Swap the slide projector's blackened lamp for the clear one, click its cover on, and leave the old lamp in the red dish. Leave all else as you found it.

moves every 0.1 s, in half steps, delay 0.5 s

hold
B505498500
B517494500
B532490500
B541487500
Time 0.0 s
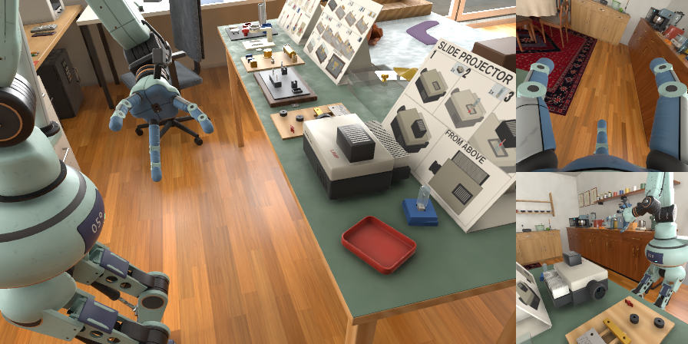C536 R452582384525528407404521481142t500418647i571541647m429541647e401487422

B539487500
B527491499
B511496500
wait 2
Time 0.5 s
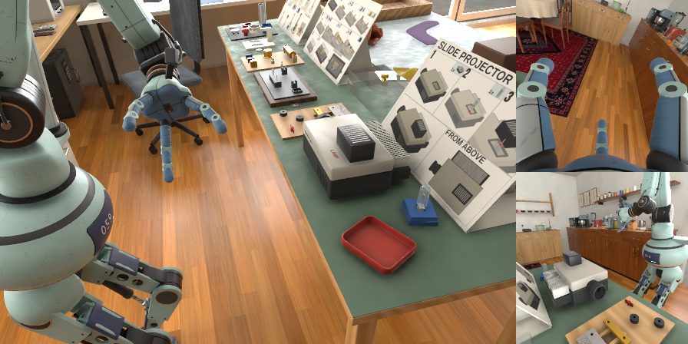C536 R464581381525528407404521480142t500418647i571541647m429541647e413487419

hold
hold
hold
hold
R500500500t500501500i499500500m501500500
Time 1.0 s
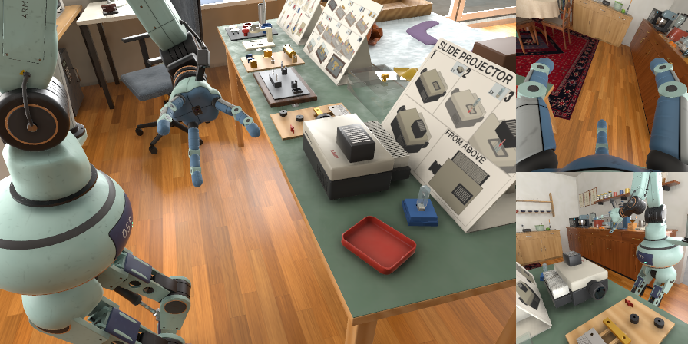C536 R471581379525528407404521481142t500418647i571541647m429541647e420487417

R506502504504504494500t500512500i490494500m510494500
R512502508506508488500
R518502512510512482500t500510499i491495499m509495499
R522504514512516476500t500507499i491495499m509495499
R524506514514518474500t500506500i490494500m510494500
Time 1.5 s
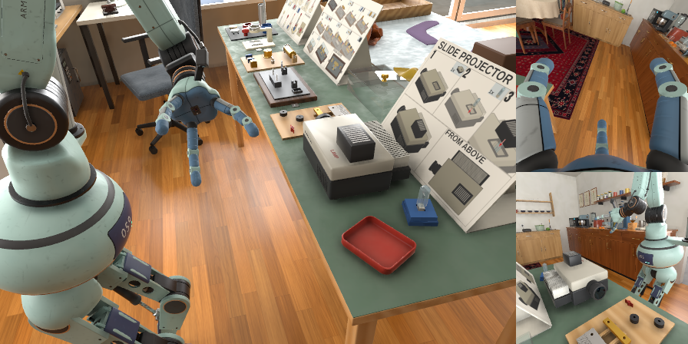C536 R471581379525528407404521481142t500418647i571541647m429541647e420487417

R524506516514520474500t500505500i490494500m510494500
R526504516514520472500t500506500i489494500m511494500
R526504516514520472500t500507500i490494500m510494500
R526504516514520472500t500508500i496497500m504497500
R526504516514520474500t500509500i496498500m504498500
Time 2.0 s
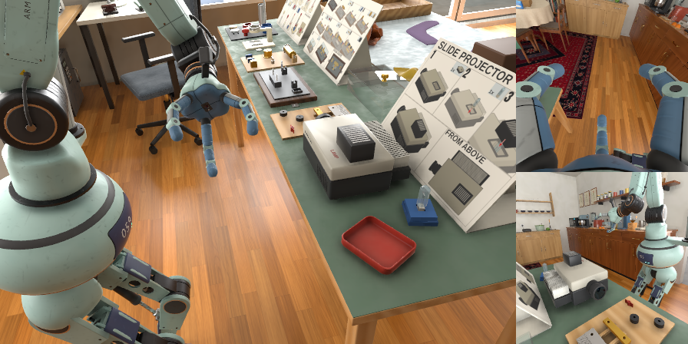C536 R476583382519533408408540495111t500435646i554531646m446531646e423488418

R524504516514520474500t500509500
R524504516514522474500t500501500i493496499m507496499
R526504516514522474500t500515499i477487495m523487495
R526506516514522474500t500505500i495497500m505497500
R526506516512522474500t500501500i507504501m493504501
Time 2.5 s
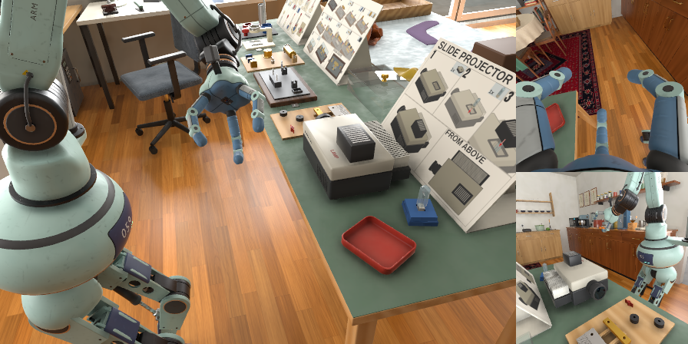C536 R483584387511542410423561519087t500446646i543525647m457525647e427490419

R524504516512522474500
R524504516514522474500
R526504514514524474500
R526504514512524476500
R526506516512524476500
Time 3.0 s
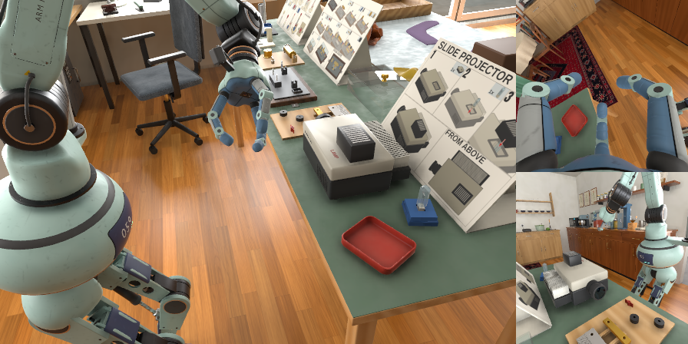C536 R489586391503551414446573541065t500456646i533519646m467519646e431492420

R526506518512524476500
R526504516512526476500
R526504516512524476500
R526504516512526476500
R526504516512526478500
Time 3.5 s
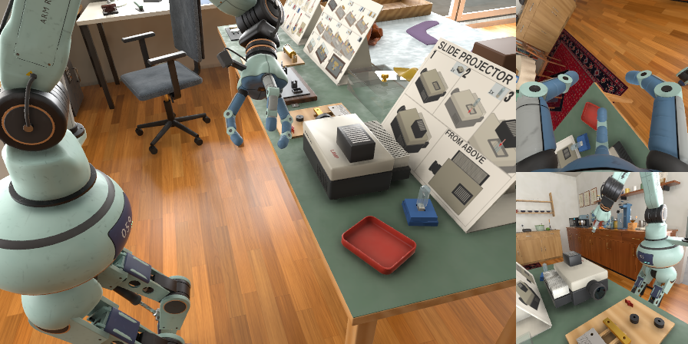C536 R496587396498561421476577559078t500453646i541524646m459524646e434494421

R526506516512526478500
R526506516512526478500
R528504516512528478500
R526504516512528480500
R526506516512528480500
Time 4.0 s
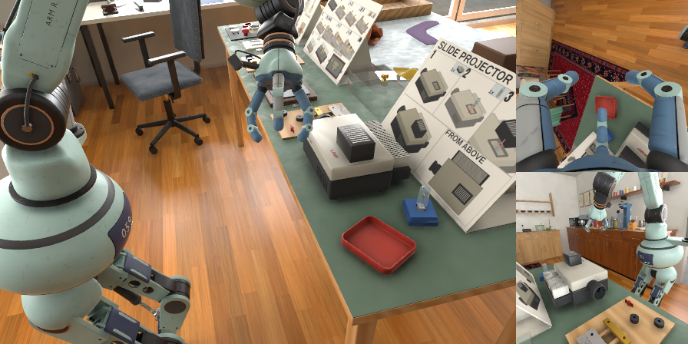C536 R503589400494570429509571570078t500453646i541524646m459524646e438497421

R528506516512528480500
R528506516512528480500
R528506516514528480500
R528504518514530480500
R526504516512530482500
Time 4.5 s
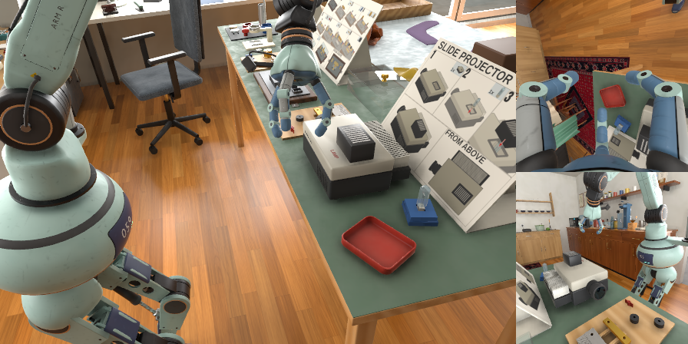C536 R510590405491579439540558570078t500453646i541524646m459524646e443499421

R526506518512530482500
R528506518512530484500
R528506516512530484500
R528506516512530484500
R528506518514530484500
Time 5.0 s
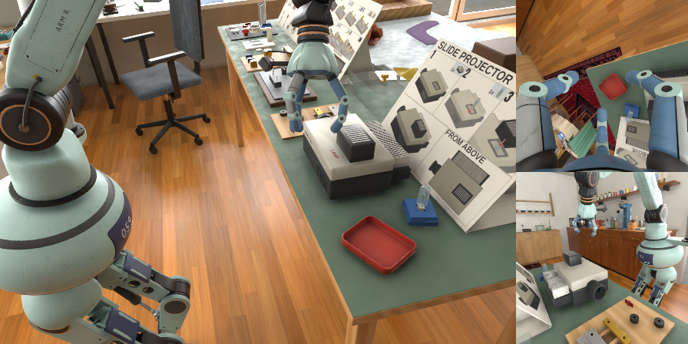C536 R518592410491587451568541561078t500453646i541524646m459524646e446502420

R528506518514532486500
R528506516512532486500
R530506518512532486500
R528506518514532488500
R528506518514532490500
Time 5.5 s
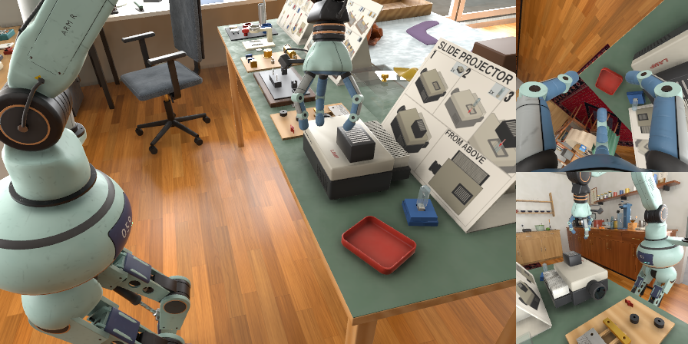C536 R525594416493593464588523541078t500453646i541524646m459524646e450506420

R530506518514532490500
R530506518514534490500
R526506516514532490500
R516504510510518494500
hold
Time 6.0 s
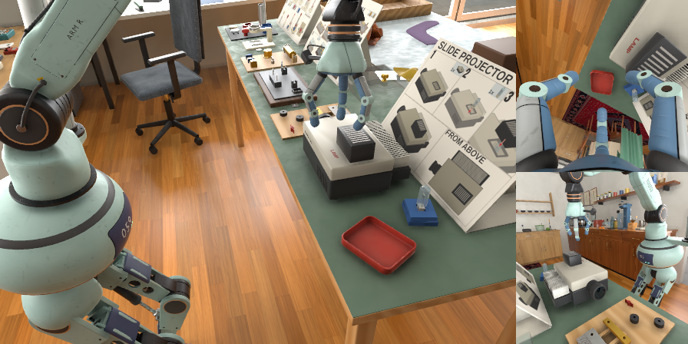C536 R533596421494597478599509514078t500453646i541524646m459524646e455510419

hold
R500500500
R502500502500502498500
R512504508506514496500
R524506514512526496500
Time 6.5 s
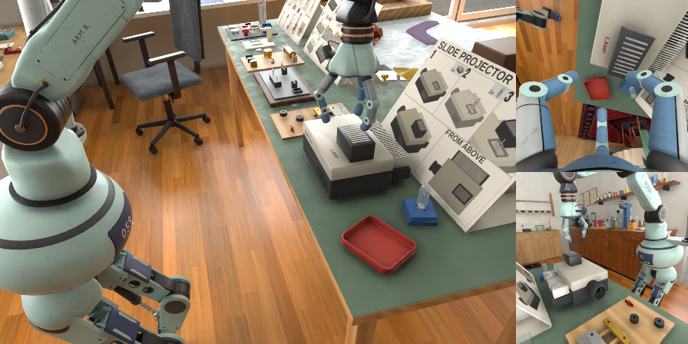C536 R538597424496599488600503494078t500453646i541524646m459524646e458513418

R528506516512530496500
R524506514512528494500
R518504512510522494500
R512504508506514498500
R508502504504508500500
hold
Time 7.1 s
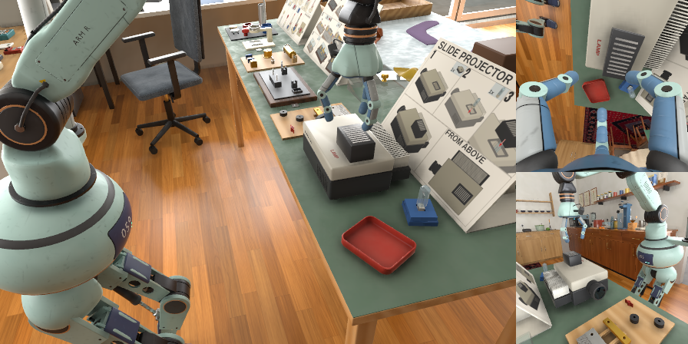C536 R542598427498600494598501481078t500453646i541524646m459524646e460516418

hold
R498500500
R498502500
R500516504
R500534508
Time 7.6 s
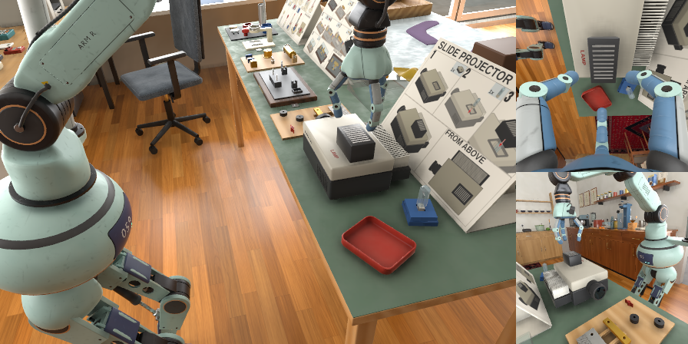C536 R546598429500600500594500466078t500453646i541524646m459524646e462518417

R500550510500498500500
R498556510
R498556508500498498500
R500548504
R500542502
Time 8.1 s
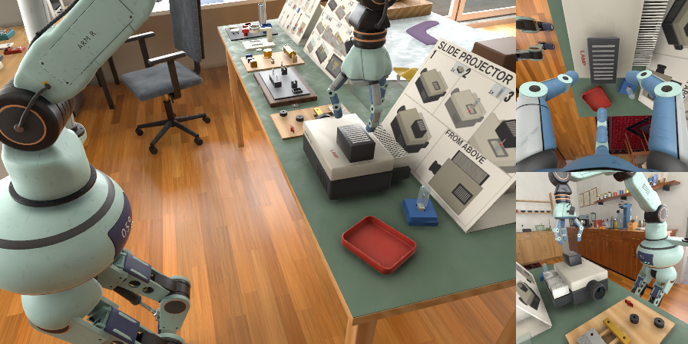C536 R546601430500600500594500467078t500453646i541524646m459524646e462518418

R500532500t500505500i496497500m504497500
R500518500
Rt500505500i496498500m504498500
Rt500505500i496498500m504498500
R500500500t500505500i496498500m504498500
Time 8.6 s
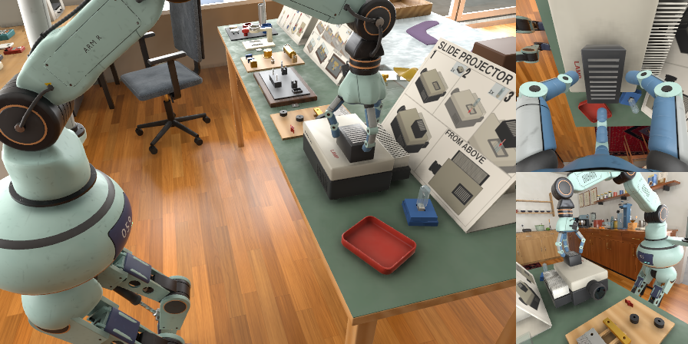C536 R545615432500600500595500468078t500453646i541524646m459524646e465522419

Rt500505500i500500501m504498500
Rt500501500i501500500m504498500
Rt500499500m504498500
Rm504498500
Rt500506499i493496499m505497499
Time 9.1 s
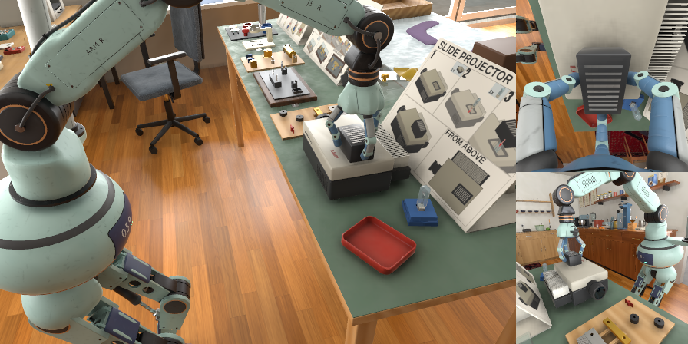C536 R545618432500600500595500468066t500460647i536521646m464521646e466523419

Rt500515497i483490496m515491495
Rt500522493i474485491m524486490
Rt500522493i473484490m526485489
Ri474484490
R500496502
R500490502
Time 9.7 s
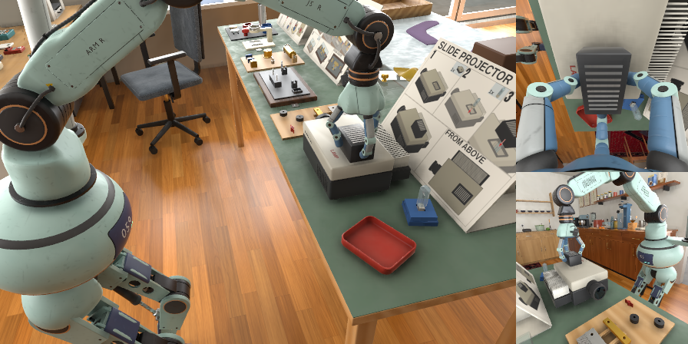C536 R545618432500600500595500468059t500464647i535521647m469518646e466523419

R500488502t500520493
R500488500
R500490500
R500490500
R500488500
R500484500
R500468500
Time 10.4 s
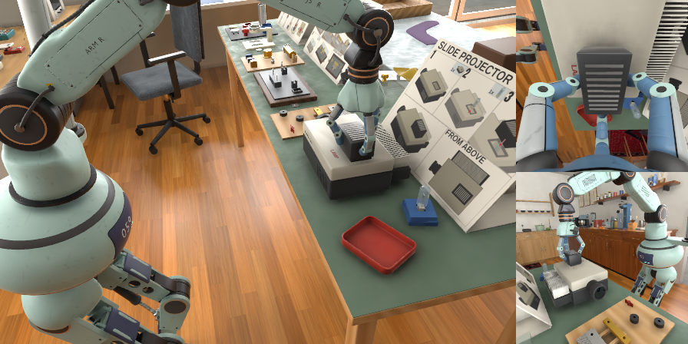C536 R545616432500600500595500468058t500464646i534521646m470517646e465522419

R500454506
R494454532
R488464562500500502500
R482482586
R480502600
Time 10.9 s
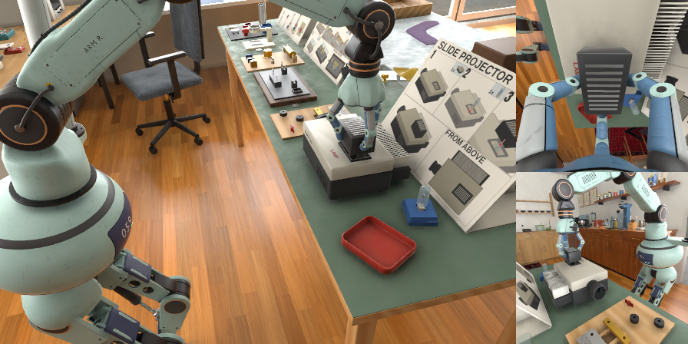C536 R545612432500600500595500468058t500464646i534521646m470517646e464521419

R480522596500500500500
R484536580500500498500
R490550548
R496556516i475483490m525487489
R500544500
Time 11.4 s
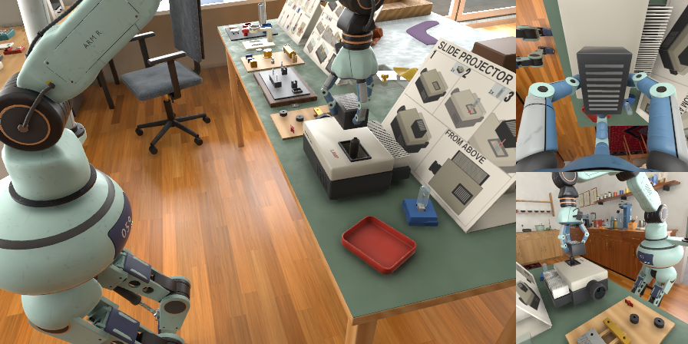C536 R542605449500600500595500468058t500464646i534521646m470517646e461519426

R500526498t500516495i481487493m519490492
R500512500t500505499i493496499m506496499
Rt500499500i500501500m499500500
Rt500497500i502502500m497501500
Rt500495500i504502500m496502500
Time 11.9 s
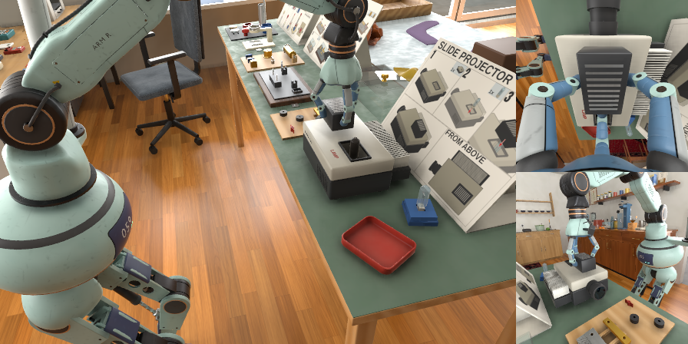C536 R540617460500600499595499468058t500464646i535520646m471518646e463524432

Rt500492500i506503500m491504500
Rt500494500i504502500m493504500
Rt500497500i500499500m496502500
hold
R500496500
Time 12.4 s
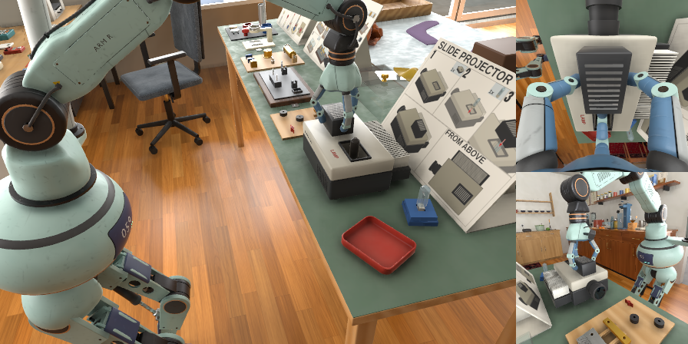C536 R540618460500600500595499468065t500460647i537522647m468519646e463524432

R500478500
R500456498500502498500t500506500i495497500m505497500
R496446490502506492500t500512500i489494500m510494500
R494446482506508484500t500512500m510494500
R494460472510512476500t500512500i489494500m510494500
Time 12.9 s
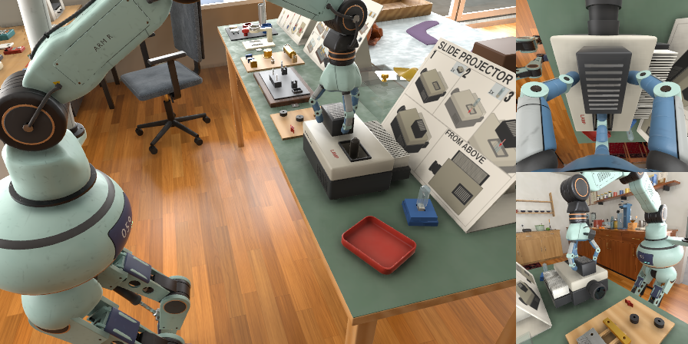C536 R540618460501600500595499468074t500455647i540523647m462522646e463524432

R494478468512516470500t500508500i492496500m507496500
R492488466512516470500t500506498i492496498m507496498
R492490468512514470500t500504500i496498500m503498500
R492494468514516468500t500503499i496497499m504498499
R492498468514516468500t500510497i488493495m512493495
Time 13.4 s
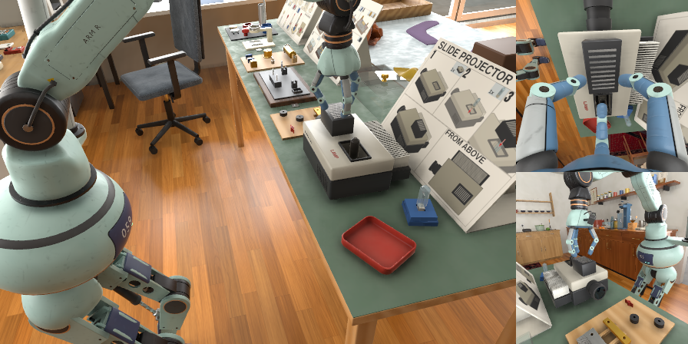C536 R539606457512599504592490462049t500468647i529516647m472516646e455512428

R492504468514514470500t500502499i497498499m503499499
R494510468514514470500t500507498i490494496m509495497
R494516470514516470500t500495502i506503503m495503503
R494522470516516470500m495503503
R494524468518516470500t500495502i507504503
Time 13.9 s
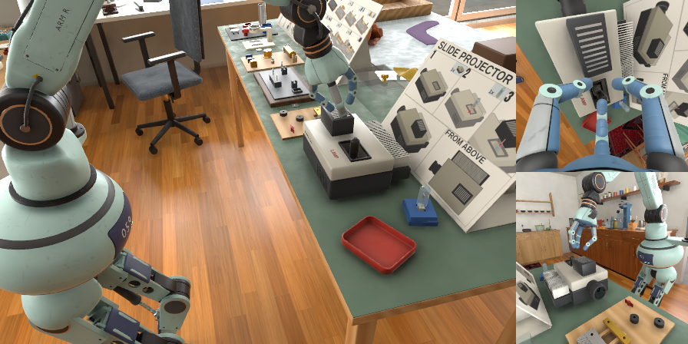C536 R538604448541590512579471446028t500478645i519511645m481511645e442499420

R494524468516514472500
R494522470514512474500
R496520474514512476500
R496518480512510482500
R498512486506506488500
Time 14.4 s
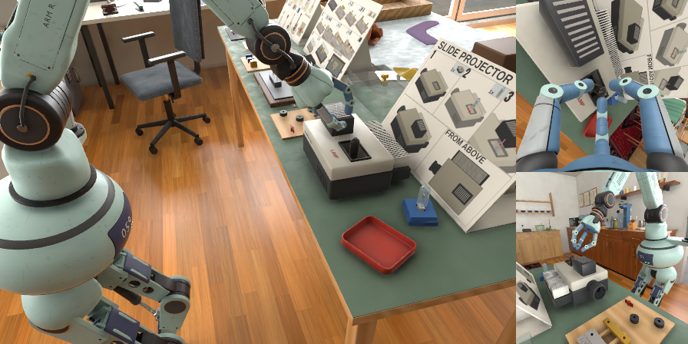C536 R537608440566573516561461431031t500476646i520511646m480512646e440497417

R498506494502502494500
hold
hold
R512508502
R522518506
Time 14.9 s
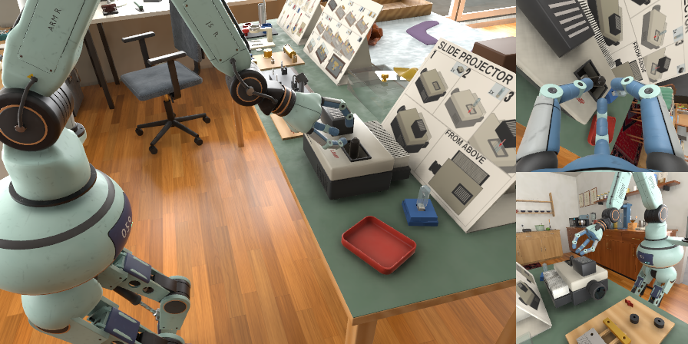C536 R536612434580558517546459421032t500476646i521512646m480512646e445500416

R528522508
R528522508
R524518506
R520514504t500504500i496498500m504498500
R512510504
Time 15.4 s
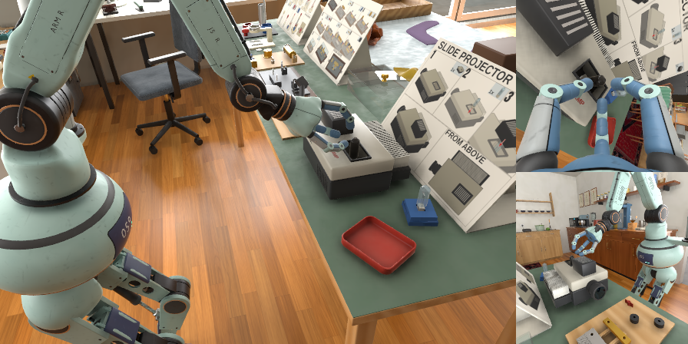C536 R539614434580557517546459421032t500476646i521512646m480512646e447502416

Rt500504500i496498500m504497500
R500502500t500504500i496498500m504497500
Rt500504500i496498500m504497500
Rt500499500i496498500m499500500
Ri496498500m499500499
